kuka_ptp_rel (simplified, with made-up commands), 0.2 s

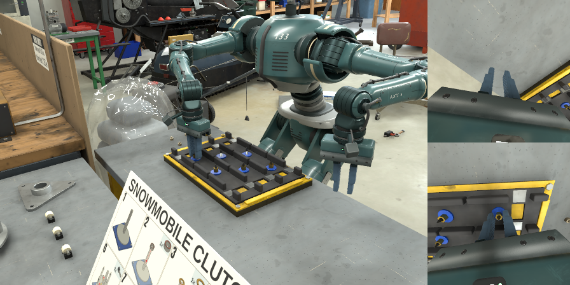R joints 88 1 -100 71 91 -80 59, 477 61 50, 0 0 -100, 19 -98 0, 19. L joints 117 96 -117 99 87 -90 -145, 346 539 102, 1 0 -100, 51 -86 0, 21. Torso joints 310. Base. Camera 1019 1070 585, -48 -78 -40, -84 54 -5

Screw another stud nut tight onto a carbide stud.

R: PTP_REL {A1 0.25, A2 -0.16, A3 -0.42, A4 -0.23, A5 0.45, A6 0.21, A7 -24.29}
L: PTP_REL {A1 0.00, A2 -0.03, A3 -0.01, A4 -0.10, A5 0.04, A6 0.00, A7 -0.07}
